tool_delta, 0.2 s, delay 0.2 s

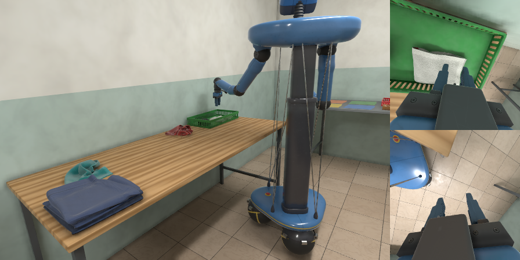R 886 415 2018, -3 99 15, 9 -15 98, 50. L 201 355 2262, -1 98 18, 60 -14 79, 30. Base. Camera 505, -1 26 97, 100 5 0

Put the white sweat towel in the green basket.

R500500500 L492518508506495473516 B500500500
